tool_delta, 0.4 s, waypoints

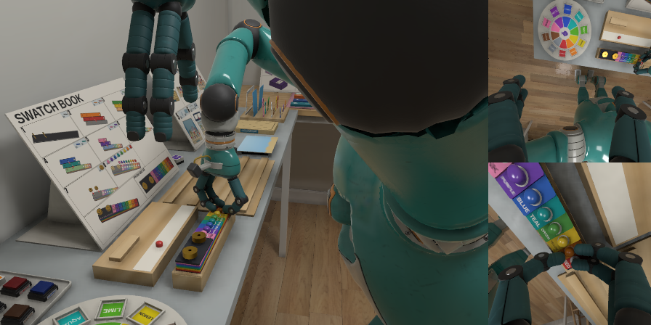R -47 394 732, 0 100 0, -79 0 61, 9, tips 0 -15 129, 12 14 131, -12 9 130. L -71 85 384, 0 100 0, 10 0 99, 126, tips 0 75 145, 12 -74 147, -12 -74 147. Base. Camera 431, 0 36 93, 100 0 0

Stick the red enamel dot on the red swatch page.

R501500489500500500503t500499500i500501500m500504501 L500500500500500500500 B500500500
